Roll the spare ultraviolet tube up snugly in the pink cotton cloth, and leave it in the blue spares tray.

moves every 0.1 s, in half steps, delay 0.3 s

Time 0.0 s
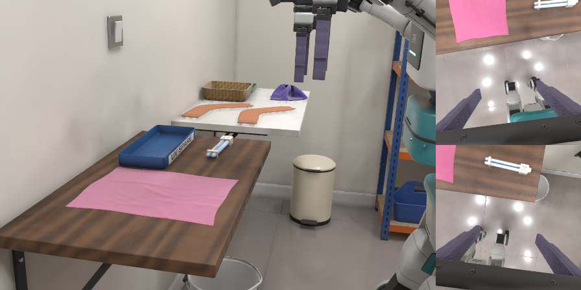C517 R558554596500600500522500598128e606498653 L557540522500600500522500598128e561490448

hold
B504500502
B513500507
B526500514
B539501521
B549501526
B556501530
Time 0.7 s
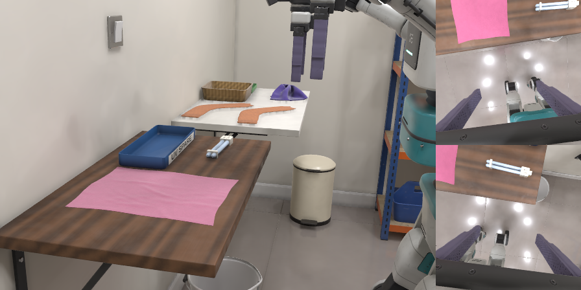C517 R552554595500600500520500598128e597498653 L552540521500600500520500598128e557490448

B560502532
B561502533
R499500498 B559502532
B554502529
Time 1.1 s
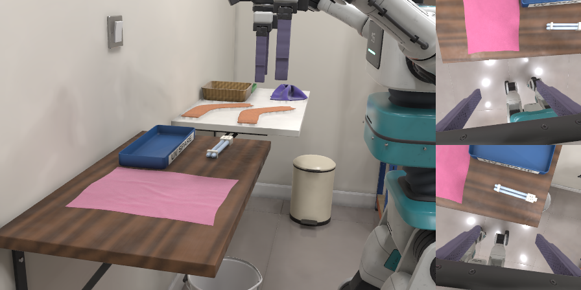C517 R522554590500600500511500599128e563498652 L529540517500600500511500599128e541490444

B546501525
B537501520
B525500514
B512500507
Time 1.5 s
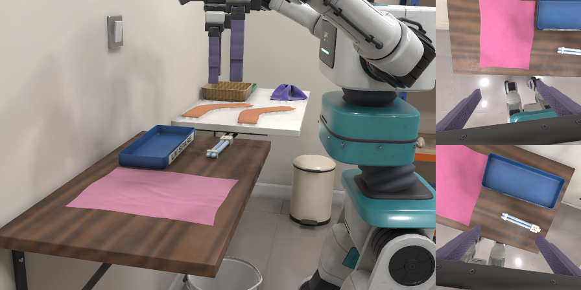C517 R493554583500600500502500600128e528498648 L507540510501600501502499600128e526490439

hold
hold
hold
hold
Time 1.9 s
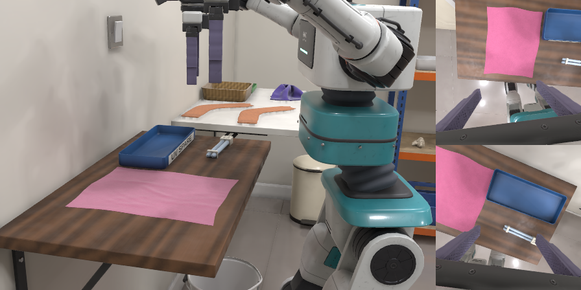C517 R485554580500600500499500600128e518498646 L501540507501600501499499600128e522490437

hold
hold
L500500500500500500497
R503506505500506500500 L498508496
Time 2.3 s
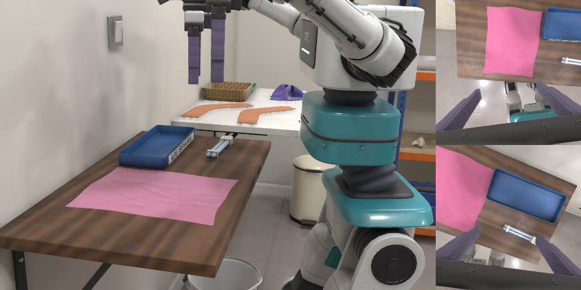C517 R485554580500600500499500600128e519498646 L501540507500600501499499600128e522490437

R507512510500514500494 L497516493500502500491
R509516514500522500500 L498522490500504500500
R510520517500526500489 L497526488500504500492
R512524521500530500500 L495530485500504500500
R515526522500534500495 L494536483500504500492
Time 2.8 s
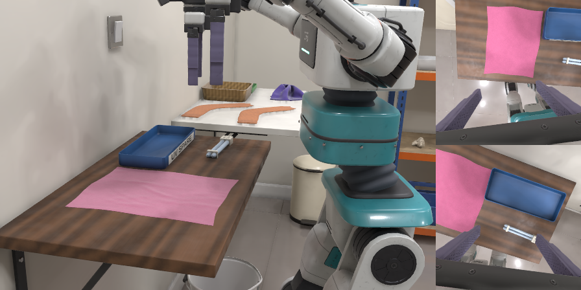C517 R486555581500600500507500600128e520499648 L501542506500600501500499600119e522492435

R516526524500536500500 L494536483500504500500
R516526524500534500495 L497536484500504500493
R516526524499534498500 L495536485500504500500
R516526524499536498495e521506521 L494538483500506500492
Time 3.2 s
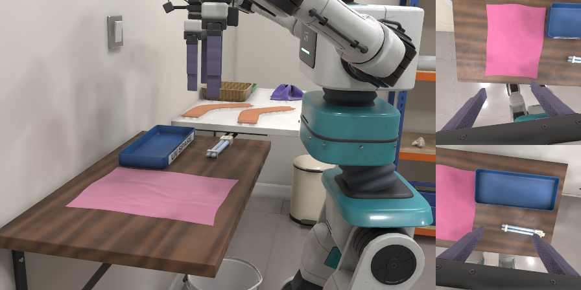C517 R489561586500600500531500595112e524502654 L499550503500600501503499600103e522496432

R514528524500536500500 L494536483
R514526524500534500495 L496536482498504501492
R516526524502534499500 L494536483498506501500
R516526524502534499495 L495536485500506500492
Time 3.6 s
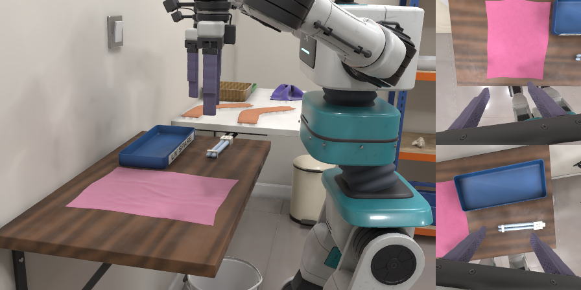C517 R493567591500600500556500583102e528504659 L498558499501600501507499600088e523501428

R514528524500534500500 L494536483500504500500
R516526524500536500495 L494536483500504500493e509514487
R516526524500536500500 L495536485500504500500e509512487
R516526524500534500494 L494536483500504500492
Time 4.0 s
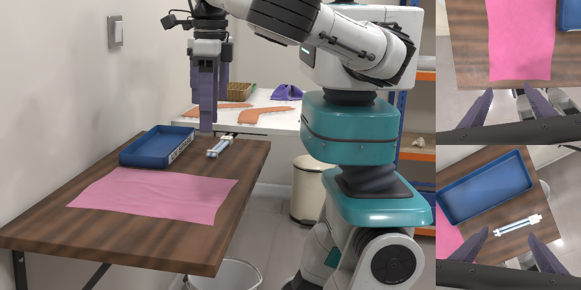C517 R496573597500600500576500565092e533507663 L497566495500600500511500599072e524506425

R513526523500534500500 L494538483500504500500
R516528524500536500495 L494538483498504501492
R514526524500536500500 L494536483498506501500
R514526524500534500495 L497536484500504500492
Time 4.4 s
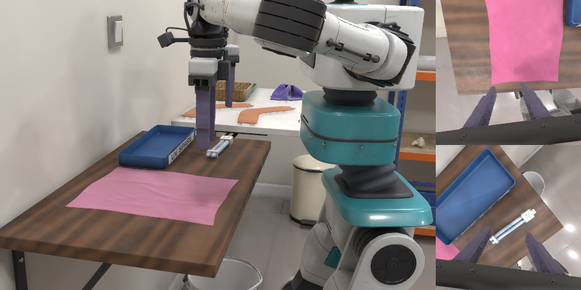C517 R499579602500600500591500541081e538511667 L496575492501600500514500599057e526510422

R516526524500534500500 L494536483501504502500
R516526524500534500495 L494536483501506502493
R516526524500536500500 L494536483500504500500
R516528524502536499496 L494536483500504500494
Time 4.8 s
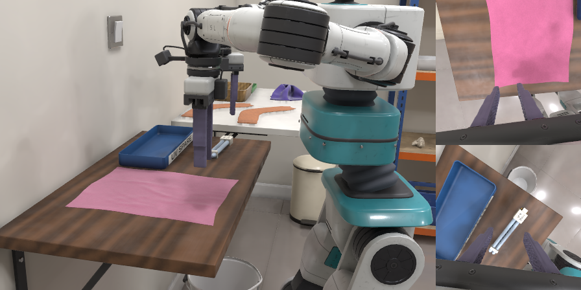C517 R503585607500600500599500515071e545515671 L494583488500600500517500598041e527514420

R512526521502532499500 L495532485500504500500
R510520517500526500500 L496528486500504500496
R510516515500520500500 L496522491
R508512512500516500500 L498518492
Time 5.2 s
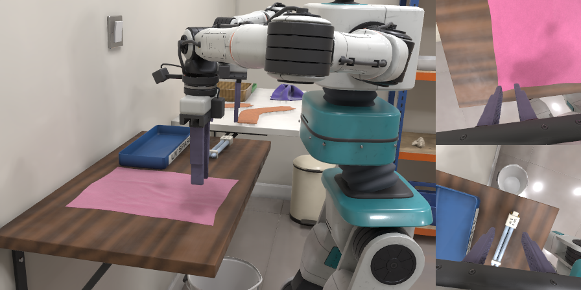C517 R506591613500600500599500487062e550519674 L493591484500600500521500598028e529518418

R503506505500510500500
R501502502
hold
hold
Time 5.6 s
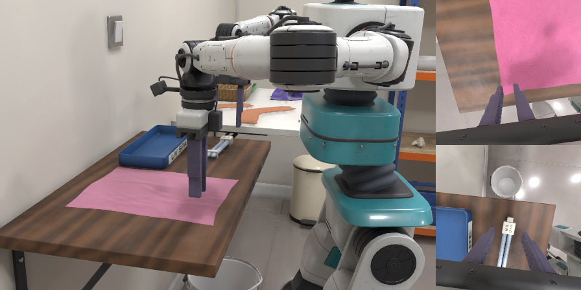C517 R508594616500600500596500472062e554521675 L492596482500600500523500597024e530520417

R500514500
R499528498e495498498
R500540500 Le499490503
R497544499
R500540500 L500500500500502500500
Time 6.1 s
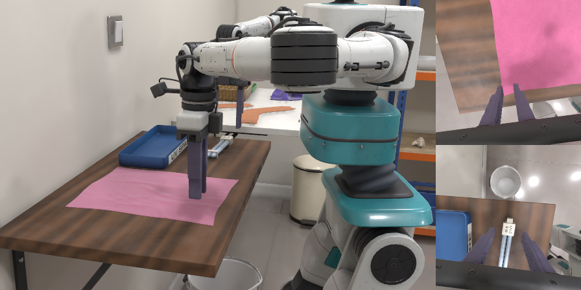C517 R508597616500600500596500472062e553521675 L492596482500600500523500597024e530520417

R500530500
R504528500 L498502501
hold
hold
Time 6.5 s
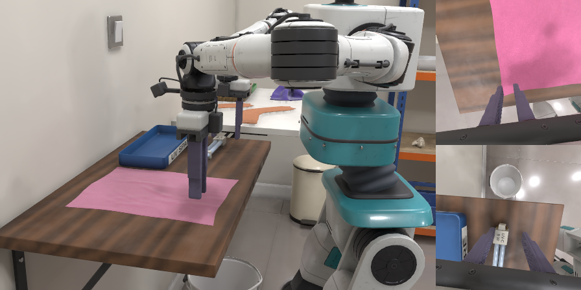C517 R507603616498600501596502472062e552522674 L493595482500600500523500597024e530518418

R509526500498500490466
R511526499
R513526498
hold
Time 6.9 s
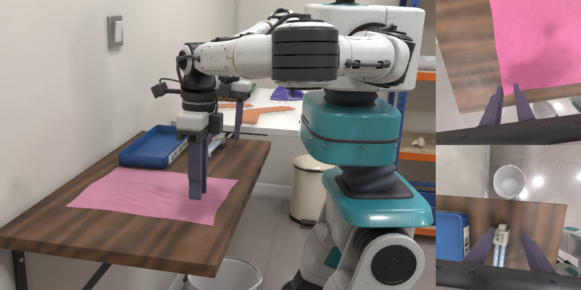C517 R506604616496600502596505472062e552522675 L493596482500600500523500597024e530518418

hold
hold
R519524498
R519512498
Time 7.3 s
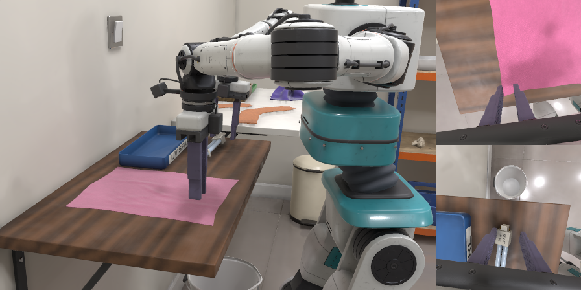C517 R505603616494600502596506472032e552522675 L493596482500600500523500597024e530518418

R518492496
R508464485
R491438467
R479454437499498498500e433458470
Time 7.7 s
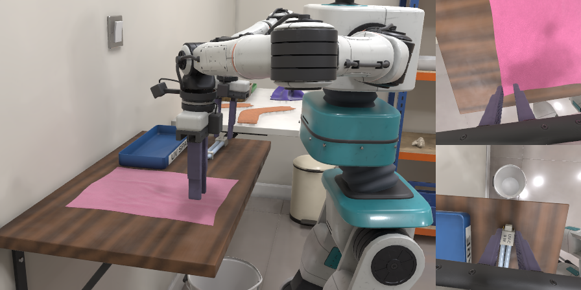C517 R507603615498600501596502472030e552522674 L492596482500600500523500597024e530519418

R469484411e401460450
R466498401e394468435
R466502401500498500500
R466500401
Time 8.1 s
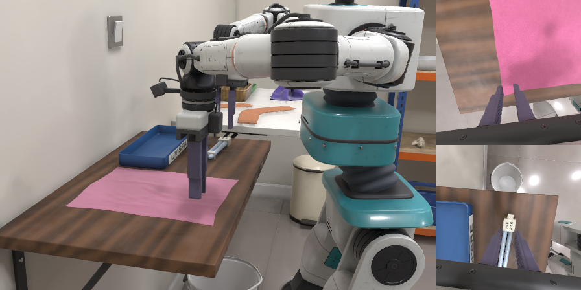C517 R504594605500600500596500473028e538515668 L492595482500600500523500597024e530518418

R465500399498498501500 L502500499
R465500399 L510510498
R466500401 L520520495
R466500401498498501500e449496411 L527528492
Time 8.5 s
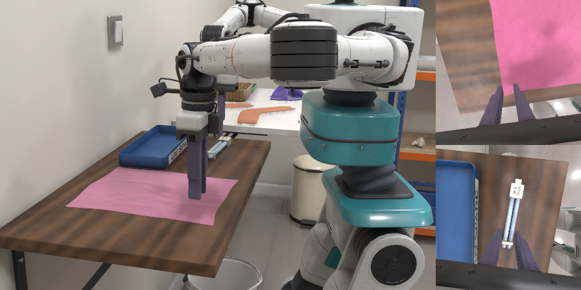C517 R496594583500600501596500474028e517511649 L492596482500600500523500597024e530518418

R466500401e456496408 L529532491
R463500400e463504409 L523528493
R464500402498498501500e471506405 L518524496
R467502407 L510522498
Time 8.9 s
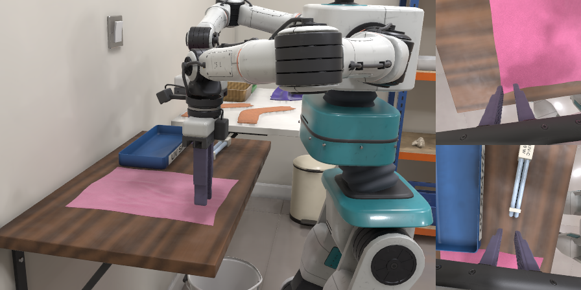C517 R488594560501600501597499475028e504510628 L497600481500600500523500597024e533521415

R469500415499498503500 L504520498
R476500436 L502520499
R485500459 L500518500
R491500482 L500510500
